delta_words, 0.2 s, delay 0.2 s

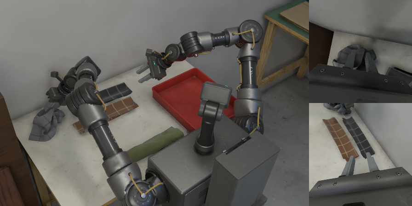R -25 1064 1281, -70 71 10, -23 -36 90, 35. L -414 1175 1182, -58 81 -3, 66 50 56, 29. Base. Camera 1212, 2 69 72, 100 -3 0

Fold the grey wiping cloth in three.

R right 0 L right 0 close 10 B500500500
